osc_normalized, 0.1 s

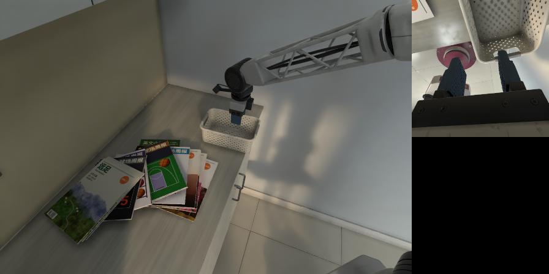R 716 200 198, 6 -6 -100, 71 -70 9, 50. Camera 100 603 781, 66 -28 -69, -39 -92 1

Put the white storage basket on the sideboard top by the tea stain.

[0.001, 0.001, -0.002, -0.003, -0.005, 0.001, -0.07]
